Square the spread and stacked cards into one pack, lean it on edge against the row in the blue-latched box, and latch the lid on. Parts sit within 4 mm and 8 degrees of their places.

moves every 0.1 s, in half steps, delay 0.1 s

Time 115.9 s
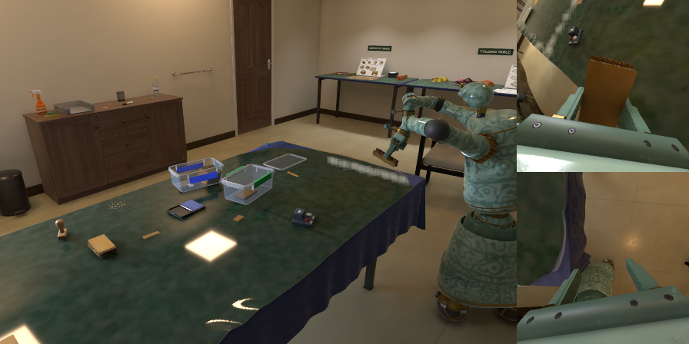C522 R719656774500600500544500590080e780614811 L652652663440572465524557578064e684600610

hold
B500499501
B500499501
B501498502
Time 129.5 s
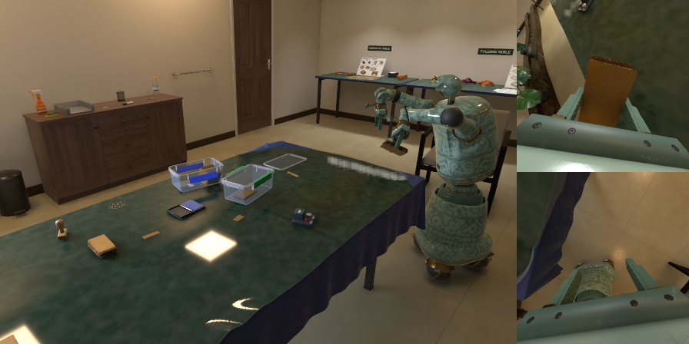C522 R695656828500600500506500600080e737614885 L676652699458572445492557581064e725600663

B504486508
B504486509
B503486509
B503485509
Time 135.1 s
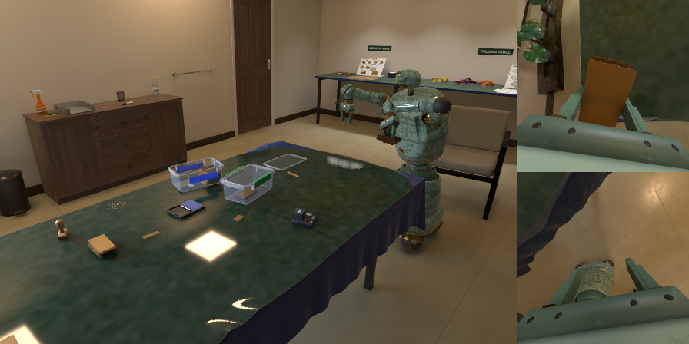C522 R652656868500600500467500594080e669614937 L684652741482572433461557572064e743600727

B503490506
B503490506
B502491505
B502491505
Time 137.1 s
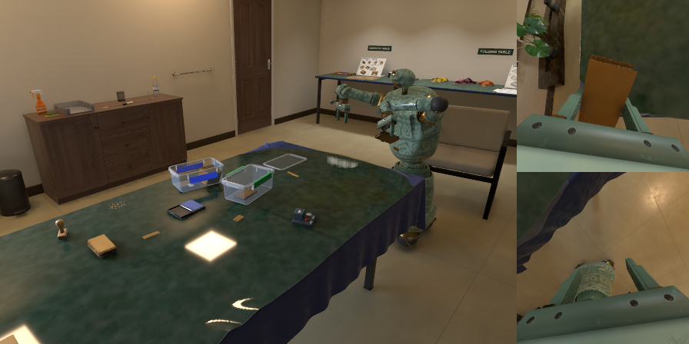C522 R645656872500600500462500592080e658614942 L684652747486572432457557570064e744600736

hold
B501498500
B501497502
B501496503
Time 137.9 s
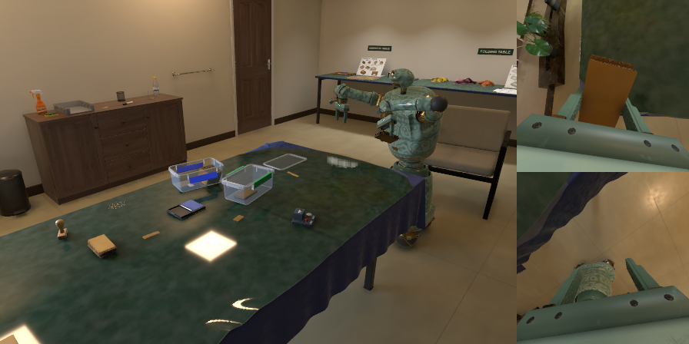C522 R644656873500600500461500592080e656614943 L683651749487572432457557569064e744600738

B503490506
B503490506
B503490506
B502490506
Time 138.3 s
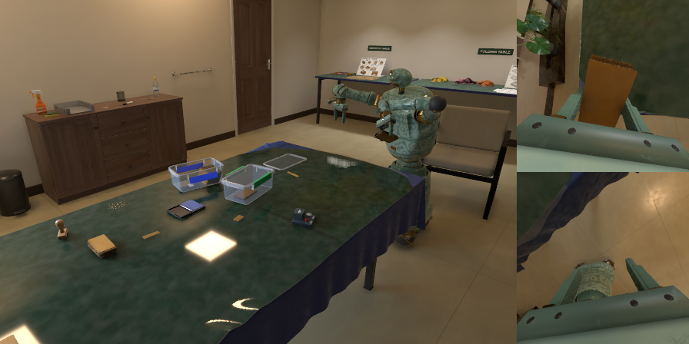C522 R641656874500600500459500591080e652614944 L683652751488572432455557569064e744600741

B502490506
B503490506
B503491506
B502492505
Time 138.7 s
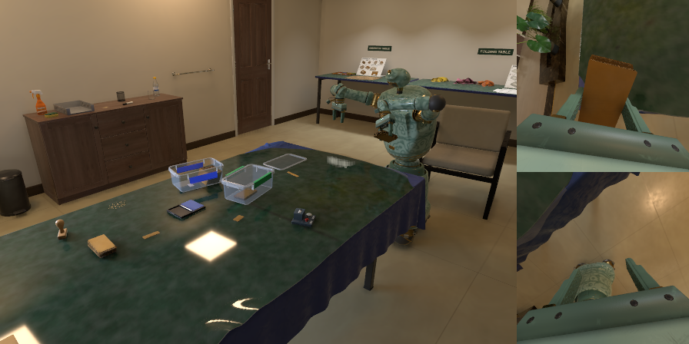C522 R639656875500600500458500591080e648614945 L683652752489572432454557568064e744600744

B502493504
B502494504
B501495503
B500496502
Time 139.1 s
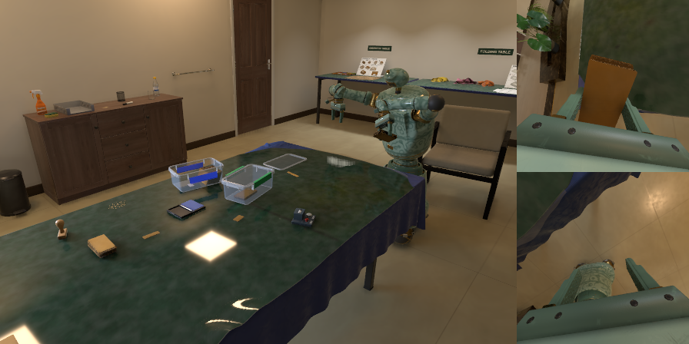C522 R637656875500600500456500590080e646614946 L683652754490572431453557567064e744600746

hold
hold
B501499501
B501497502
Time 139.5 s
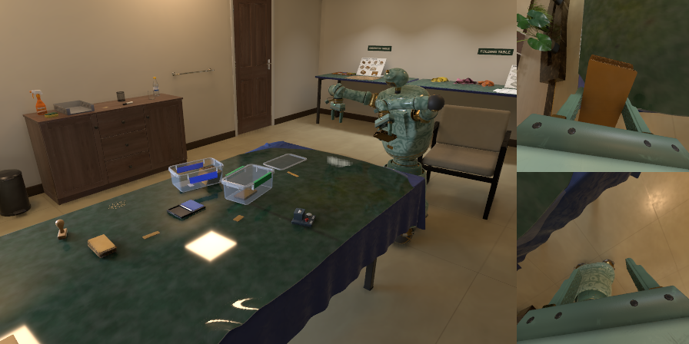C522 R637656876500600500456500590080e645614947 L683652754490572431453557567064e744600747

B501496502
B501495503
B502493504
B502492505
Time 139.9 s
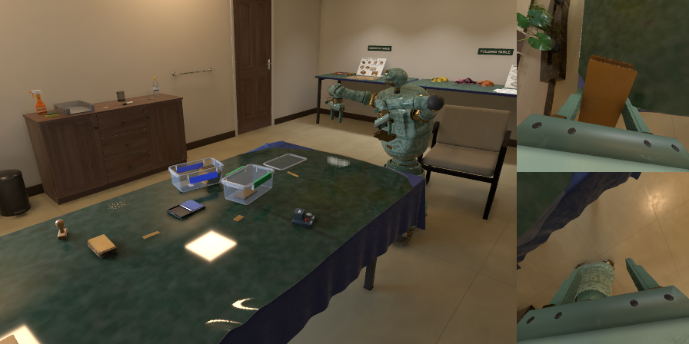C522 R636656876500600500455500590080e644614947 L683652755491572431453557567064e744600748

B502491505
B503490506
B503490506
B503490506
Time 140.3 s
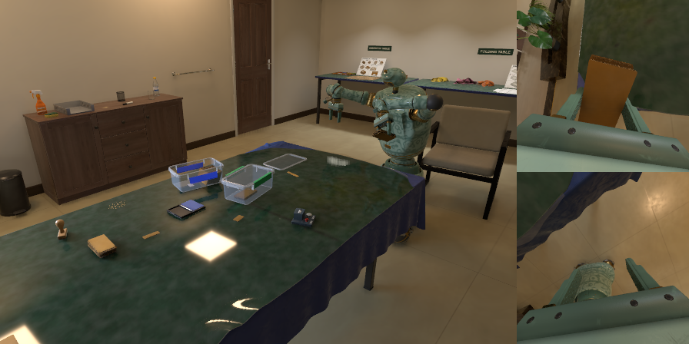C522 R634656877500600500454500589080e640614948 L683651757492572431451557566064e743600751

B503490506
B502490506
B502490506
B502491506
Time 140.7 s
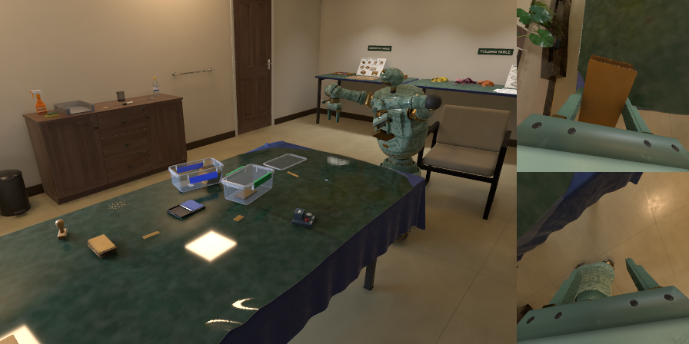C522 R631656878500600500452500588080e637614949 L682652759493572431450557565064e743600754

B502492505
B502493504
B502494503
B501496503
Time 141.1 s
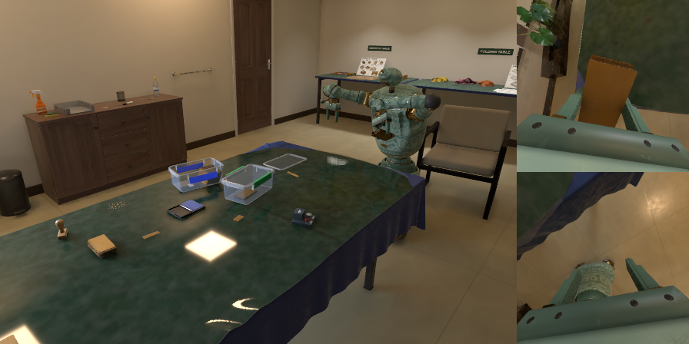C522 R629656879500600500451500587080e634614950 L682652760494572431449557564064e743600756

B501497502
hold
hold
B500499501
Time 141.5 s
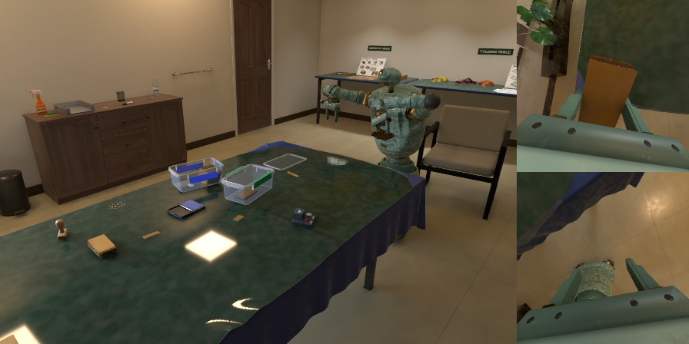C522 R628656879500600500451500587080e632614951 L682652761494572431449557564064e743600757

B501497502
B501495503
B501494503
B502493504
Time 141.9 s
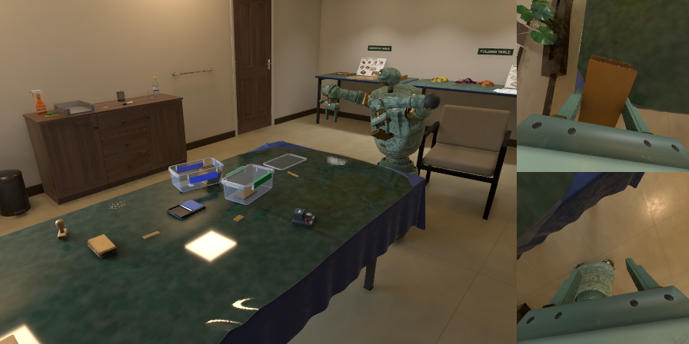C522 R628656880500600500450500587080e631614951 L682652761495572431449557564064e743600758

B502492505
B502492506
B502491506
B503490506
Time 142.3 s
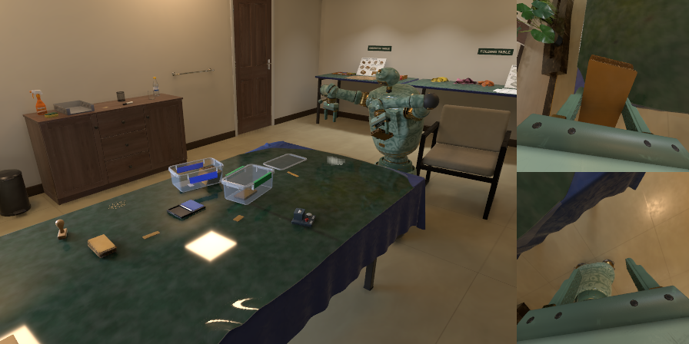C522 R626656880500600500449500586080e628614951 L682652763496572431448557563064e743600760

B503490506
B503490506
B503489506
B502490506
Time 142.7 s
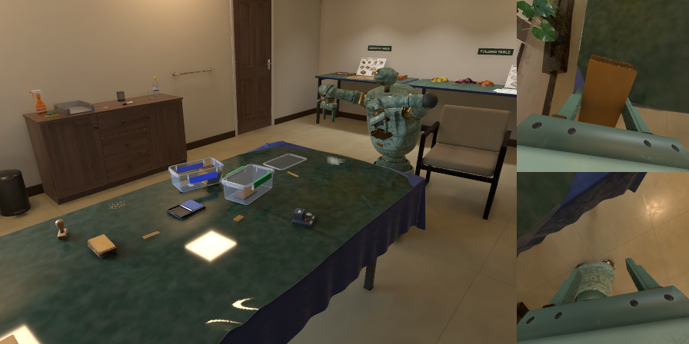C522 R623656881500600500447500585080e625614952 L681652765497572431447557562064e742600763

B502491506
B502491505
B502492505
B502493504
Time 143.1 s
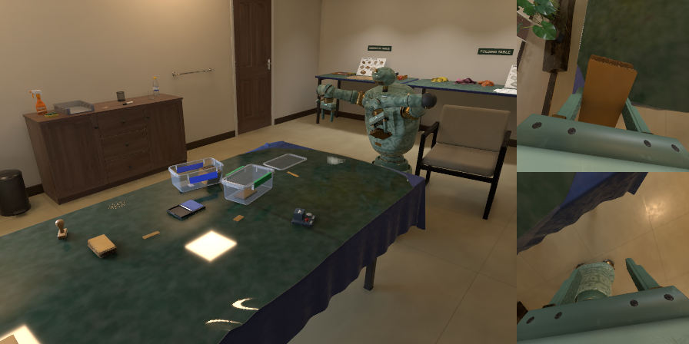C522 R621656882500600500446500584080e621614953 L681652766498572431446557561064e742600766

B502495503
B501496502
B501497502
hold
